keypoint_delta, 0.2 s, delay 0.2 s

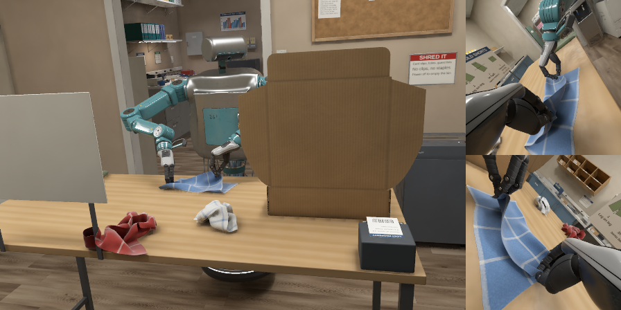R -289 524 1523, 1 100 -9, 11 -9 -99, 0, tips 16 44 121, 20 57 123, 4 54 121. L -88 482 1487, -17 98 -5, 94 18 29, 0, tips 15 -50 120, 22 -54 125, 5 -51 123. Base. Camera 536, -2 27 96, 100 7 0

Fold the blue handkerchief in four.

R499503502500500488501497488t504526486i500479491m500493498 L500500499t504477486i498523488m500508496 B500500500
